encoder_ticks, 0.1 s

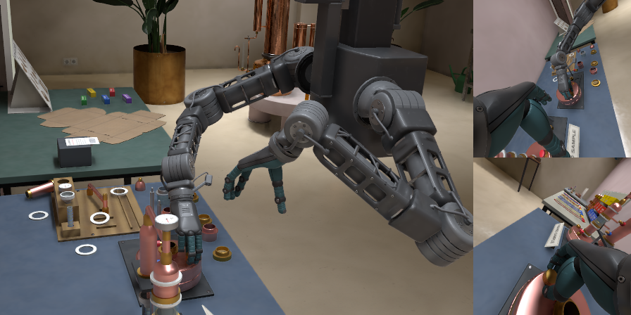R joints 64 21 -89 87 81 -46 -27, 469 74 88, 1 0 -100, 5 100 0, 33, tips 15 23 124, 24 71 125, 6 71 126, -10 40 66. L joints 4 58 16 131 89 -91 -18, 390 299 332, 0 0 -100, -58 82 0, 96, tips 15 12 123, 21 -106 124, 4 -106 125, -13 -107 122. Torso joints 346. Base. Camera 839 1359 851, -33 -88 -35, -94 33 5
2772,2292,1037,3043,2971,1520,1746,33,15,23,124,24,71,125,6,71,126,-10,40,66,2098,2702,2233,3539,3058,1017,1848,96,15,12,123,21,-106,124,4,-106,125,-13,-107,122,346,0,0,2048

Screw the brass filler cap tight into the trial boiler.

2769,2233,1073,2924,3146,1390,1387,33,15,23,124,24,71,125,6,71,126,-10,41,65,2098,2702,2233,3538,3059,1017,1848,96,15,12,123,21,-106,124,4,-106,125,-13,-107,122,346,0,0,2048
